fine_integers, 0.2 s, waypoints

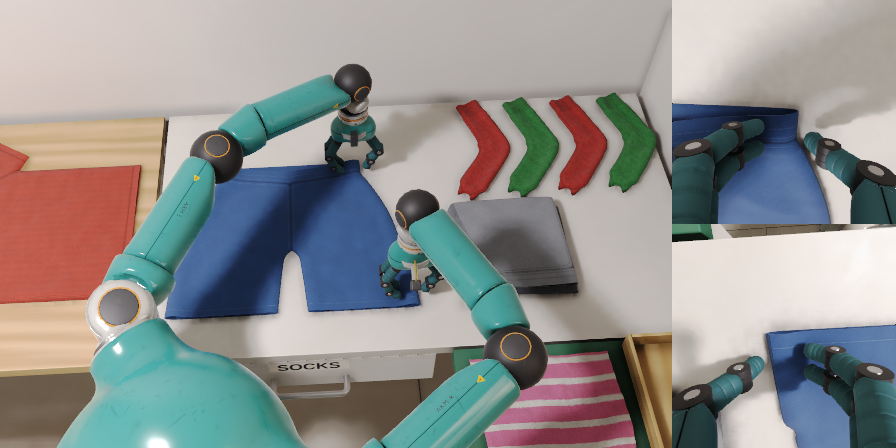R 545 -19 32, 0 0 -100, -69 73 0, 38, tips 0 -28 146, 12 27 147, -12 27 147. L 710 261 30, 1 1 -100, 68 -73 0, 38, tips 0 28 146, 12 -27 147, -12 -27 147. Base. Camera -172 -493 1377, 44 40 -80, 65 -76 -2
54505,-1906,3161,-11619,29164,-31,3779,0,-2796,14565,1152,2692,14656,-1152,2693,14656,70965,26083,2997,-29180,-11519,-209,3819,0,2826,14581,1152,-2702,14656,-1152,-2702,14656,0,0,0

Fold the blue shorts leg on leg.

54498,-1795,2883,-11613,29152,-20,3841,0,-2828,14572,1152,2729,14664,-1151,2730,14664,70959,26092,2671,-29188,-11518,-207,3845,0,2857,14587,1152,-2694,14665,-1151,-2694,14665,-1,2,-4
